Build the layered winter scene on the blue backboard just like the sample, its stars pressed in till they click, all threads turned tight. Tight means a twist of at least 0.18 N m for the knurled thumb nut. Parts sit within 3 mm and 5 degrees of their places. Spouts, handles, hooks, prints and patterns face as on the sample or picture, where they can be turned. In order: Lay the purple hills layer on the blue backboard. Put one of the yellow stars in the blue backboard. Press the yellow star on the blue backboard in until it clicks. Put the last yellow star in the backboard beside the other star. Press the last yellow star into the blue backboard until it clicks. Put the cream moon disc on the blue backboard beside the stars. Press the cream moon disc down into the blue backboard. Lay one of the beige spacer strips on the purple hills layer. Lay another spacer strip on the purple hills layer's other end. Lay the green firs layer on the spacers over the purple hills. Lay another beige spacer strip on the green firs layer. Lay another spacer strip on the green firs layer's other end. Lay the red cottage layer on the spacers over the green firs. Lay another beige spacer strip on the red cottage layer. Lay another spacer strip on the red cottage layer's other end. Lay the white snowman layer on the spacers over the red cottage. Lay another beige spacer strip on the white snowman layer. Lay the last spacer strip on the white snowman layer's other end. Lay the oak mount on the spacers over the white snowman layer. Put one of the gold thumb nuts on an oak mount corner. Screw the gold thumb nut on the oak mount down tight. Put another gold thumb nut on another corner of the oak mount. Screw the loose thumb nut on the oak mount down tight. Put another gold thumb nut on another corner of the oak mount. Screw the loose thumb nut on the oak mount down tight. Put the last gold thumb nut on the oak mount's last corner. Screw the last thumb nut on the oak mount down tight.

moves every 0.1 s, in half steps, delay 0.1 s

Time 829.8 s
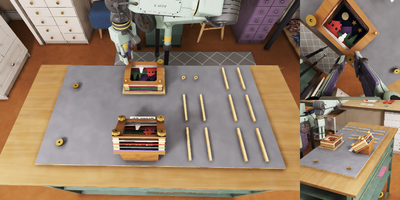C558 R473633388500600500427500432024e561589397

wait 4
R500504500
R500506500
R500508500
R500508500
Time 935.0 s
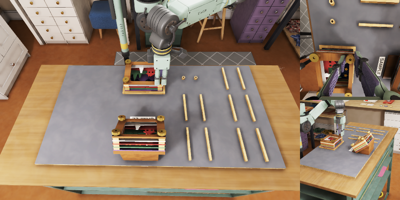C558 R507637362500600500502500400024e573587422

hold
hold
hold
R499500498500548500500
R500500500500594500500
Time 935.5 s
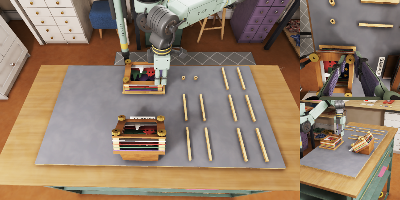C558 R507637362500600500502500400023e573587422

R499500498500616500500e516566461
R499500498500616500500e513558468
R499500498501618502500e508534483
R499500498501614502500e502504499
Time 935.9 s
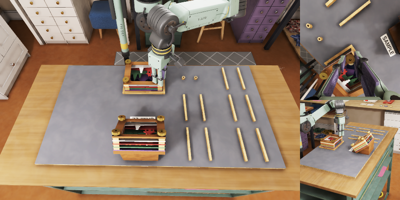C558 R507637362500600500432500426023e576598416

R499500498500616500500e499494503
R499500498498616501500e500502500
R499500498498618501500e501500502
R497500499500618500500e499494503
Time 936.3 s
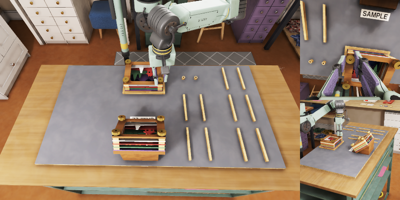C558 R507637362500600500400500500023e576599416

R497500499500616500500e499500498
R498500501500618500500e500502500
R498500501500616500500e499496503
R498500501500616500500e501504497
